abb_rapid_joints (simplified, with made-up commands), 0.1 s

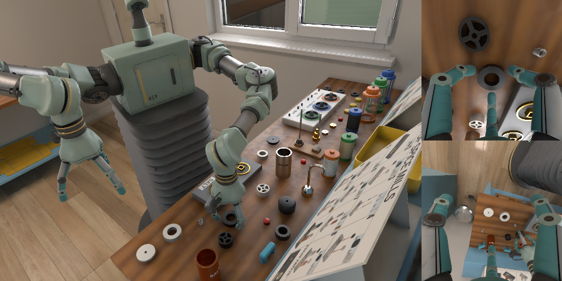R joints -32 126 37 118 -91 90 109, 398 -329 232, 0 0 -100, 0 100 0, 142, tips 0 -82 147, 71 41 147, -71 41 147. L joints 87 3 -102 70 -117 92 -83, 541 -35 19, 0 0 -100, -56 -83 0, 66, tips 0 41 146, 35 -20 146, -35 -20 146. Torso joints 324. Base. Camera 1023 -326 680, -73 39 -56, 54 84 -11
T_ROB_R: MoveAbsJ [-32.5,125.7,36.6,118.0,-90.6,89.7,109.0], v10, fine, tool0;
T_ROB_R: g_MoveTo 142.1;
T_ROB_R: Set_thumb [0.0,-81.8,146.7];
T_ROB_R: Set_index [70.7,40.8,146.7];
T_ROB_R: Set_middle [-70.7,40.8,146.7];
T_ROB_L: MoveAbsJ [86.6,2.9,-102.3,70.3,-116.6,91.6,-83.4], v10, fine, tool0;
T_ROB_L: g_MoveTo 65.5;
T_ROB_L: Set_thumb [0.0,41.1,146.2];
T_ROB_L: Set_index [35.2,-20.3,146.4];
T_ROB_L: Set_middle [-35.2,-20.3,146.4];
Set_torso [323.7];
Set_base [0.0,0.0,0.0];

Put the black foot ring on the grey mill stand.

T_ROB_L: g_MoveTo 57.1;
T_ROB_L: Set_thumb [0.0,37.1,146.2];
T_ROB_L: Set_index [31.2,-18.3,146.4];
T_ROB_L: Set_middle [-31.2,-18.3,146.4];
